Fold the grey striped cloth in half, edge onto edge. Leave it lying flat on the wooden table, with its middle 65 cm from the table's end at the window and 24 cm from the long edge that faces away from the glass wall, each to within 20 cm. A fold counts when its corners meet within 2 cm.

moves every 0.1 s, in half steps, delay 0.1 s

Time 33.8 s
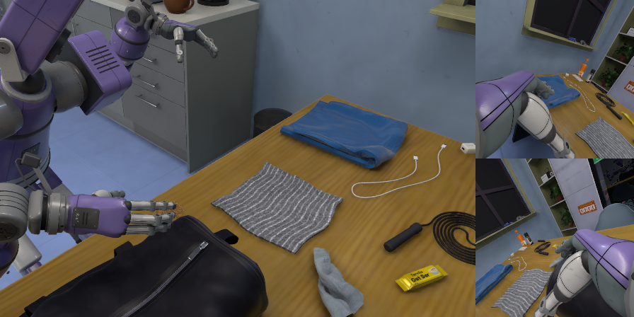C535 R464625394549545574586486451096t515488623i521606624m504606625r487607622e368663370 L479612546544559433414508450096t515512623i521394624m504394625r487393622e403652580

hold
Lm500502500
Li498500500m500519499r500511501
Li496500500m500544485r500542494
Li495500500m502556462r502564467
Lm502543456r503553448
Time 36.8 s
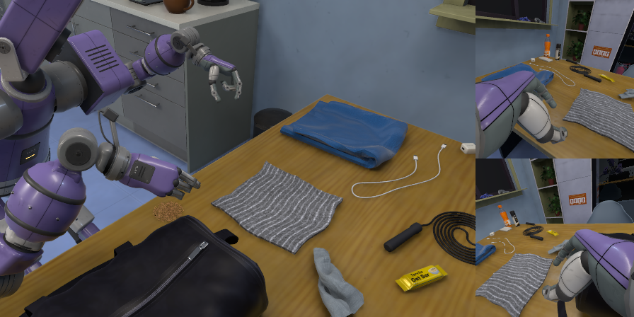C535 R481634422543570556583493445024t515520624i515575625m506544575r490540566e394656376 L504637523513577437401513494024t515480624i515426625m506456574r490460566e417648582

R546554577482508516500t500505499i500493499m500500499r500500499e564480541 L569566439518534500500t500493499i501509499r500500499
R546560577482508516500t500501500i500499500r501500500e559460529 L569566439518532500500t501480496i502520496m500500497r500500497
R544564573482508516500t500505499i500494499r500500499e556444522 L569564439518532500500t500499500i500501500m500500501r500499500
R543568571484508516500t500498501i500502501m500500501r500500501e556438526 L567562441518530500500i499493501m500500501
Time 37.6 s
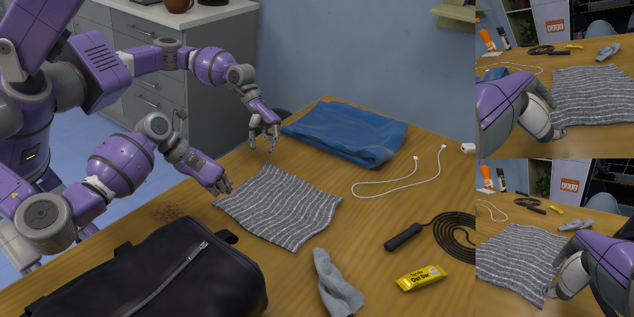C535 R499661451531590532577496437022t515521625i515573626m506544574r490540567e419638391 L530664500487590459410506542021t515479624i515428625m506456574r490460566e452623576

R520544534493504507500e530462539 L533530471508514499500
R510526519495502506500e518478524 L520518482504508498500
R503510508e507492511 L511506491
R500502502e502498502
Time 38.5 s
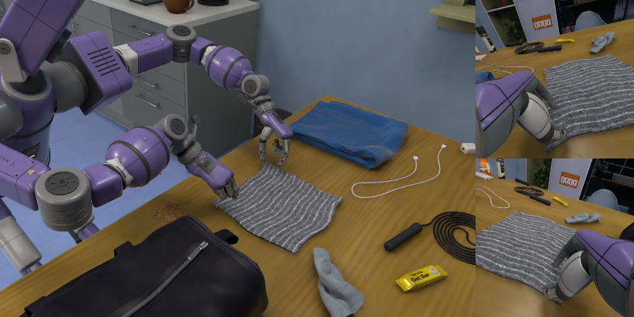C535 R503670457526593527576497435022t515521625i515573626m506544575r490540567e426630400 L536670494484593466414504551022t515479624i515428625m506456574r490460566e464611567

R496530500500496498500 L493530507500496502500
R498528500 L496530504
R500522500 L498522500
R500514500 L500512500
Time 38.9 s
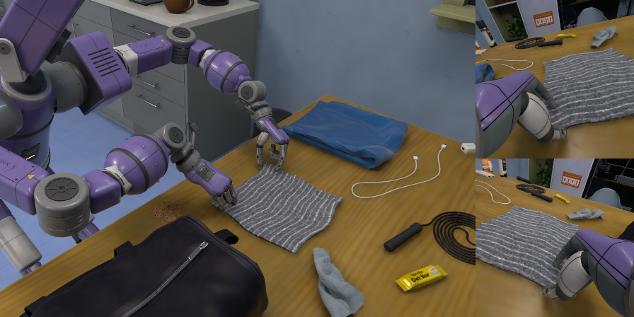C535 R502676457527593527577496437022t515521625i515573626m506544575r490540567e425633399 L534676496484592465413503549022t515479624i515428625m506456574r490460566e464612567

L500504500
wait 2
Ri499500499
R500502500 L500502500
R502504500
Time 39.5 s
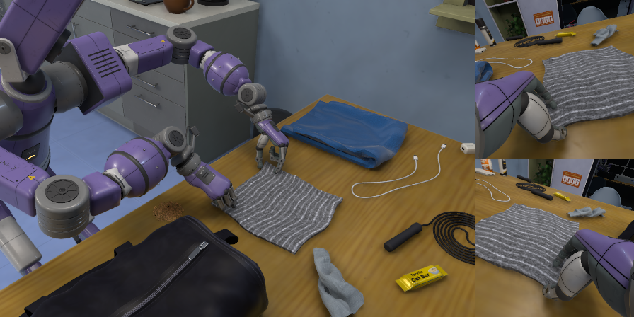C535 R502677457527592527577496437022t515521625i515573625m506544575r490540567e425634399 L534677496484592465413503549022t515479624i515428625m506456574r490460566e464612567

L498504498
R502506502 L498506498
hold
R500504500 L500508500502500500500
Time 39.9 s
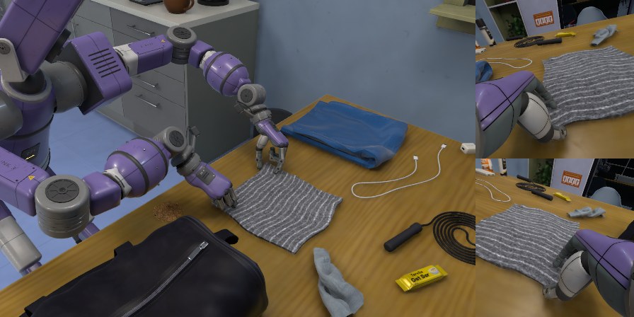C535 R502678457527592527577496437022t515521624i515573625m506544575r490540567e425634399 L534678496484592465413503549022t515479624i515428625m506456574r490460566e464612567

hold
R502506500t500501500i500501501 L500506500
Rt500505500i500496501 Lt500495500i500504500
Ri500496500
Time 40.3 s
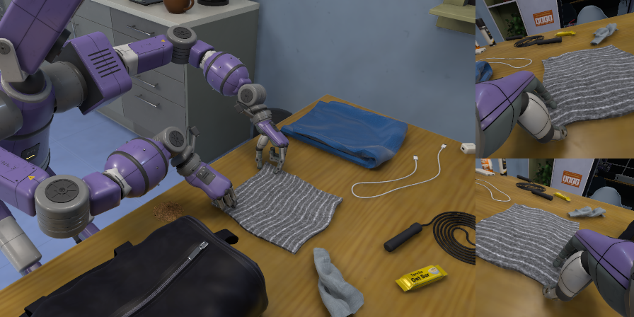C535 R502678457527592527577496437022t515521624i515573625m506544575r490540567e425634399 L534678496484593466413503549022t515479624i515428625m506456574r490460566e464612567

R500504500i500494500 Li500504500
R500504500t499505500i500493500 Lt499495500i499505500
R502506500t499505500i500494500
Ri500493500 Lt499495500i500505500
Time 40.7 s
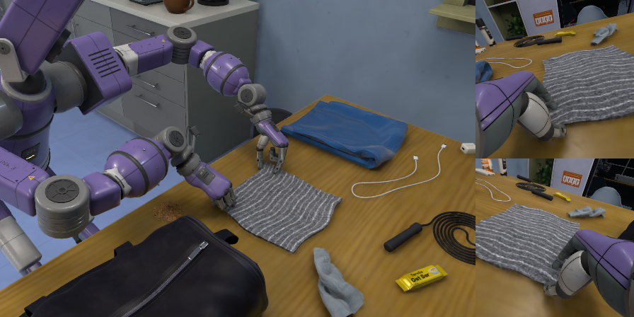C535 R502678457527592527577496437015t516526625i515568626m506544575r490540567e425634399 L534678495484593466413503549016t516476625i515432625m506456574r490460566e464612567

Rt500505500i501492500 Lt499495500i500506500
Rt500506500 Lt499495500i501506500
Ri501492499 Lt499494500i501506500
Rt499506499i501492499 Lt499494500i501506500
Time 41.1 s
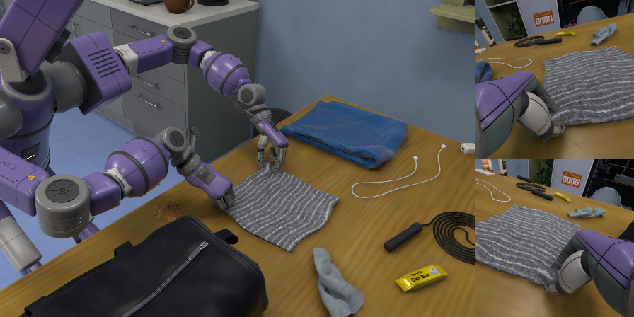C535 R502678457527592527577496437006t516530625i516560626m506544575r490540567e425634399 L534678495484593466413503549010t516472625i515437626m506456574r490460566e464612567

Rt499506499i501493499 Lt499494500i500506500
Ri501494500 Lt499493499i501506499
Rt499505500i500494499 Lt499493499i501507499
Rt499505500i500494499 Lt499493499i501506499
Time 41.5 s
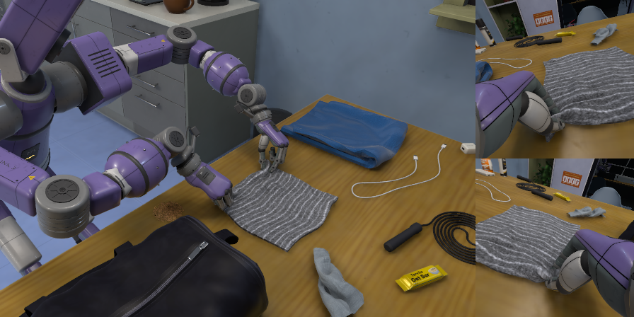C535 R502678457527592527577496436000t516534625i517555626m506544575r490540567e425634399 L534678495484593466413503549001t516466625i516444626m506456574r490460566e464612567

Rt499506500i500497499 Li500505500
Rt500504499i501496499 Lt499494499i501506499
Rt500510497i502489497m500500498r500500498 Lt499493499i500501499
Rt501515495i503483494m500500497r500500497 Lt499495499i500505499
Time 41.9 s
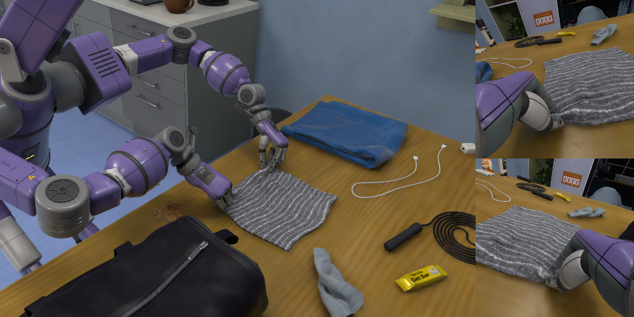C535 R502678457527592527577496437000t516535625i516555626m506544575r490540567e425634399 L534678495485593466413503549000t516464625i517446626m506456574r490460566e464612567

Rt501517494i503481493m500500497 Lt499490497i501511497m500500499r500500499
Rt501517494m500500497r500500497 Lt500485495i502517495m500500497r500500497
Rm500500497r500500497 Lt501482493i504519493
Rm500500497 Lm500500497r500500497
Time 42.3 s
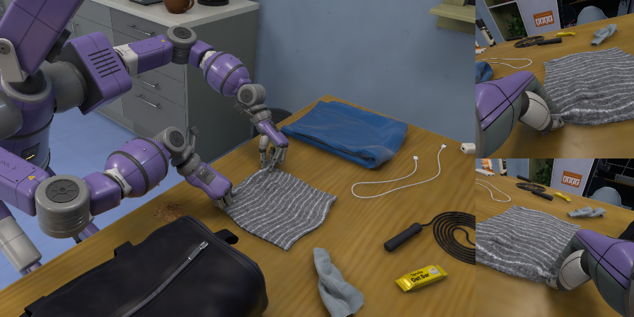C535 R502678457527592527577496437000t516536625i517552626m506544571r490540563e425634399 L534678495485593466413503549000t516464626i516447626m506456572r490460564e464612567

Rm500500497r500500497 Lt501480493m500500497r500500497
Rm500500497 Li503517493m500500497
Rm500500497r500501497 Lm500500497r500500497
Rm500500497r500501497 Lm500500497r500500497
Rm500500497 Lt500478493m500500497
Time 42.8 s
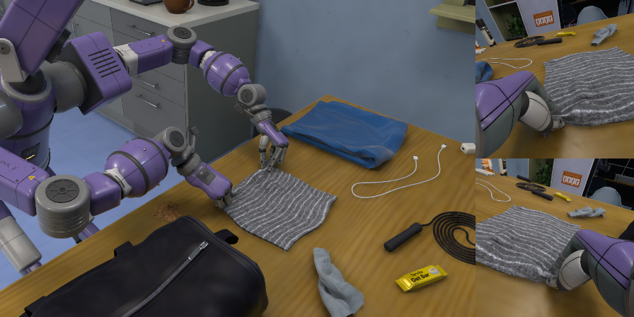C535 R502678457527592527577496437000t516536625i517552626m506544566r490541559e425634399 L534678495485593466413503549000t517465626i518449625m506456568r490460560e464612567

R502494498r500501498 L500496498m500500497r500499498
R507478495m500501498 L502480496m500500497r500499498
R515458488498500498500t500515495i502485494r500501499 L511460489498500498500t499480494i501515494m500499498
R524442478494500495500t500510497i501489497r500501499e507450495 L520444480499500492500t499485496i501511496m500499498r500499499
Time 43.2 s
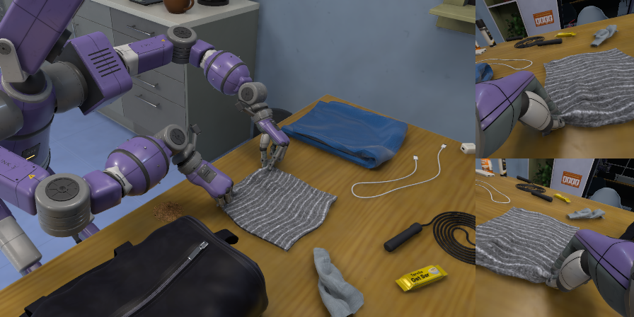C535 R503675456527593527577496437000t516536625i517552626m506544563r490542556e425633399 L535675495484593466413503549000t517465626i518449626m506456564r490459557e464612567

R534442467491500489500t500509497i501491497m500500501r500501500e505440490 L531442471498500484500t498486496i498509496m500499500r499498500
R543450456486500482500r500500501 L540448462499498476500t499485496m500500501
R547468453482502480500m500500502 L545466459497496470500i499508497r500500501
R552480451480502478500r500499502 L547480455496496465500
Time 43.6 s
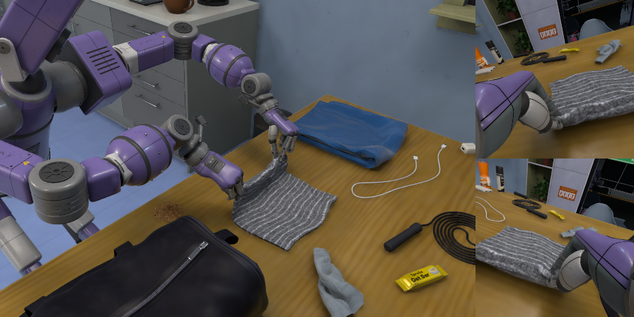C535 R511664449535592520576484437000t516536625i517553626m506545564r490543556e426623397 L542664488497594465414515548000t513466626i517451625m506455564r489457557e466608564

R547496457480502478500t500510497i501490496r500500501 L544496461497498468500t503484496i502509497m500500501
R536512462484500480500t500512497i501488496e498522500 L536510468499498474500t503483495i502511496e524486466
R529520469486500482500t500513496i502487495m500500499r500501499e498530502 L527520471496498477500t503485496i501510497m500500499r500499499e521510476
R530526467488502485500t501515495i503485494m500500498 L527526471496500479500t503484496i501511496m500500499e520540484
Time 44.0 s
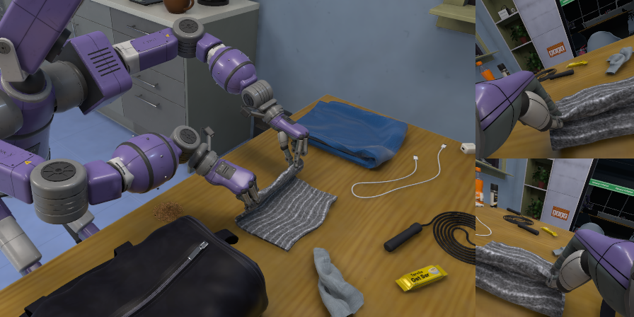C535 R521664440548587508572466440000t516536625i516552626m506545565r490542558e426623398 L551664480517591463418534546000t513465626i518449625m506455565r490458557e471603557

R536532468489502487500t501516494i503483493e501514508 L533532471498500480500t503483495i502513495e518564484
R536540464489500487500t500516495r500500499e506496515 L537536472498498482500t503481494i502514494e520570482
R532532467e508486515 L535532478497496488500t503480494i502516494m500500499e516552478
R523524476496500496500e507492513 L524524482499498492500t502479493i501518493
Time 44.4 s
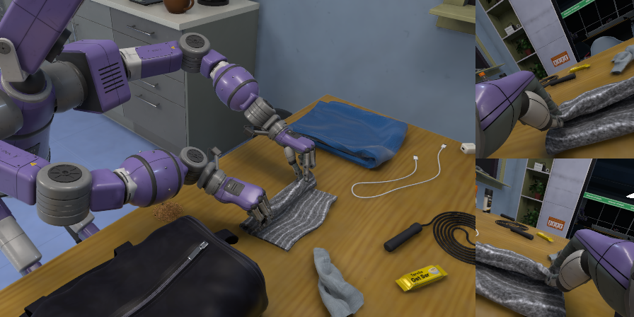C535 R528670433556583501568454443000t518537625i520553626m506545563r490543556e426626399 L558671474528588462423545545000t513463626i517448626m506455564r490457556e475613553

R511512487e505498509 L515512494t504481494i503517494r500500499
Rt499515494 L506504501t504482494i503515494
Ri499481492 Lt503481494i502516494
Lt502482494i500515494
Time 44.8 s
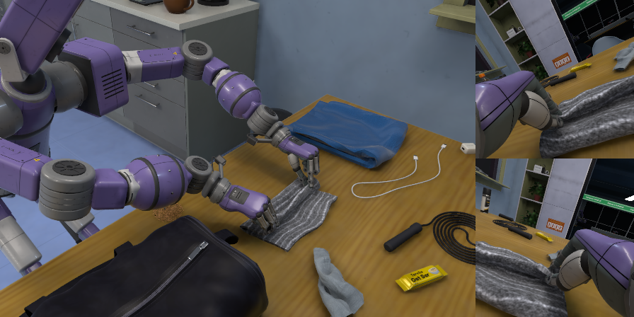C535 R530673430557582500568453443000t518538625i520554627m506545563r490543556e427625401 L560673472531587462424547545000t514463626i520449626m506455563r490457556e477618550

Rt498511497i498486495 Lt501487496i499511496
R500500498t498513496i499484494 Lt503486496i502512496m500500501r500500501
R500500498498500498500t499511496i500486495 L502498502t503487496i502510496
R502498496t500502498i500499499m500499504r500499504e502492502 L504494500498498498500t503497498i500499500m500501505r500502504
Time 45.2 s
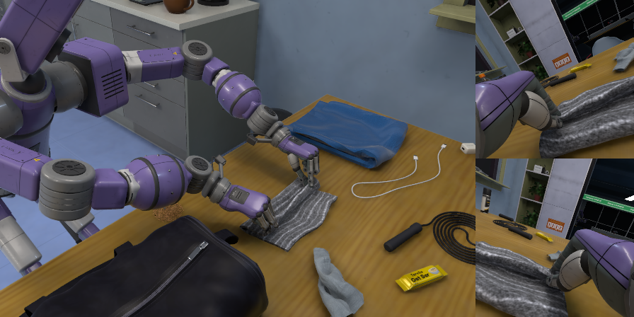C535 R531672431557582500568453443000t515537625i516553626m506545563r490543556e427625401 L560673472531587462424547545000t512464626i517449626m506455563r490457556e477618550

R503496494496500496500t500490500i499513500m500498508r500499506e506486505 L506492499496498496500t503510499i499485500m500500507r500502508
R505492492496500496500t499485500i498520500m500499507r500498509e506484505 L506492501497500494500t502515499i498481500m500499507r500501507
R505494492496500496500t499485500i499520498m500500506r500498507e504486504 L508490497t500516499i498479499r500501506
R509494493496500496500t499491500i499512499m500501505e505488509 L511492489498500496500t500509499i499489499m500500502
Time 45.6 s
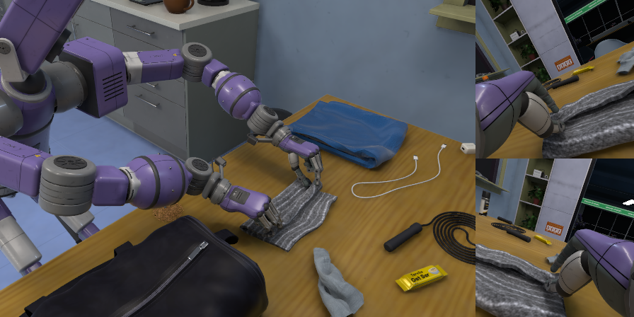C535 R532671429560580498566450444013t515526625i515566626m506543570r490541563e428623402 L562671472534585460425550544014t515474625i516434626m506455571r490459563e476620551

R515494490496500496500t500497500m500500502e505492511 L516494484498500496500m500500502r500501502
R520494484496500496500i500500501m500500502e505494511 L522498482498500496500i500501500
R524494480497500494500t500501500i500499500e508490517 L526494479496500496500m500500501
R527496477495500493500e508490521 L531496475497500494500m500501501
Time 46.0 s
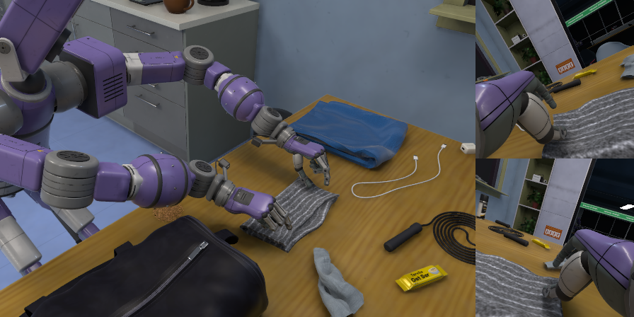C535 R535670426562578496564446446023t515520625i515574626m506543574r490540566e429621404 L565670468536584459427552543023t515479624i515427625m506455573r490460566e478621548

R526494479493500491500e508490523 L531494475495500493500
R522490480495500493500e508492519 L526496479495498491500m500501501
R518488486497500494500e504494515 L522496482495498491500
R516480486496500496500 L520488484495500491500m500500501e508506479
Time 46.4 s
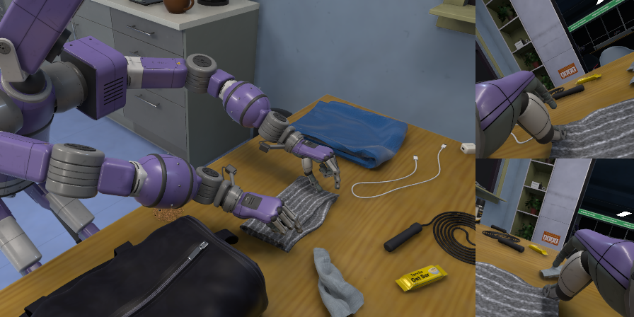C535 R540669422566575493562441448022t515521625i515573625m506543574r490540566e430619408 L571669464540580456429558541023t515480624i515427625m506456574r490460566e480625542

R513466489496500496500 L520468484497500494500
R507450495t500496500i500504500e497484488 L511450487498500496500t500505500i500494500
R496442502t500490500i500510500e493482475 L502436496498500496500t500510500i500490500
R485444510e491482471 L489438509
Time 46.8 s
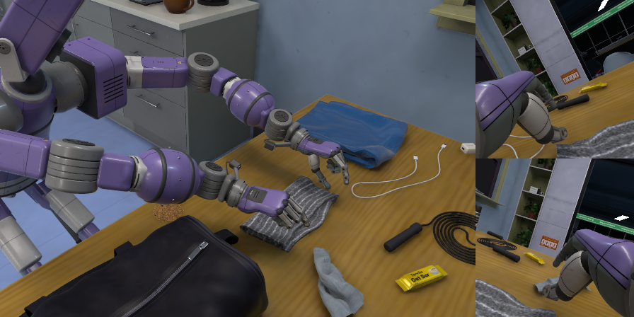C535 R542661420568573492560438449024t515520625i515575625m506543574r490540566e430617408 L575662461543578455432561540026t515482624i515425625m506456574r490460566e482623538

R476446520e489478471 L480442520
R471454523e489484473 L471450525
R471460525e492488479 L469456527
R478470522e494492485 L473468523
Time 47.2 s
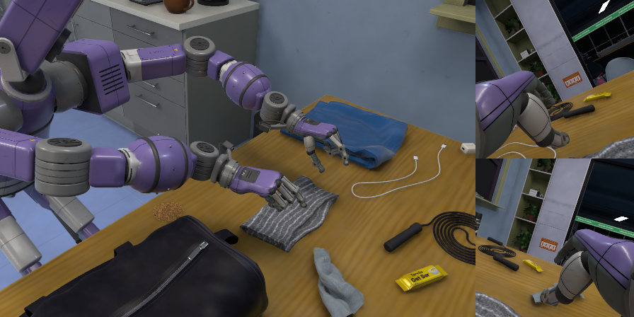C535 R537650424568573492560438449036t515511625i515583625m506543574r490540566e428613402 L570650465544577454432562539037t515489624i515418625m506456574r490460566e480613544

R487484511 L487484513
hold
hold
L500500500
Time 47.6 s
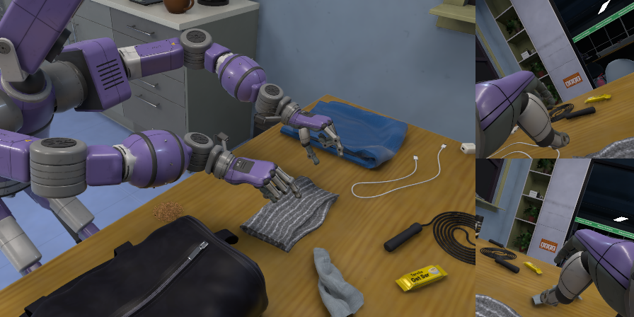C535 R535647426568573492560438449036t515511625i515583625m506543574r490540566e427611400 L568647467544577454432562540038t515490624i515418625m506456574r490460566e478608548

R500500502
hold
hold
hold
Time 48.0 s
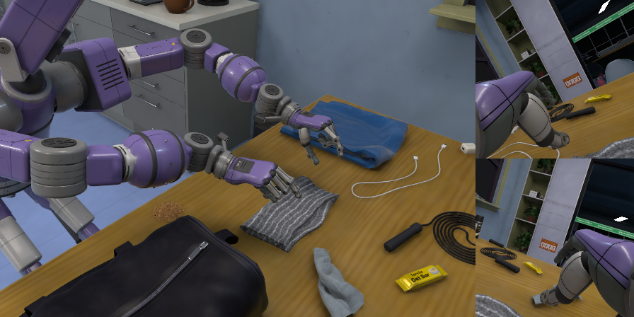C535 R535647426568573492560438449036t515511625i515583625m506543574r490540566e427611400 L567647467544577454432562540038t515490624i515418625m506456574r490460566e478608548

hold
hold
hold
hold
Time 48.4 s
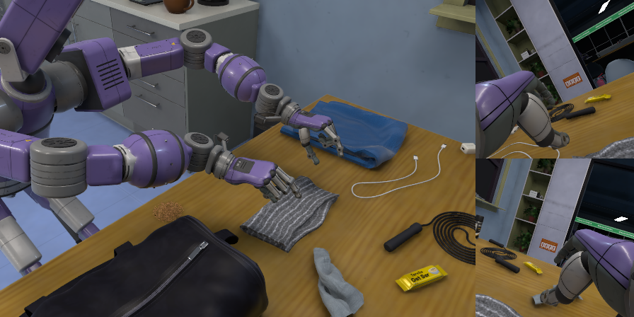C535 R535647426568573492560438449036t515511625i515583625m506543574r490540566e427611400 L567647467544577454432562540038t515490624i515418625m506456574r490460566e478608548

done
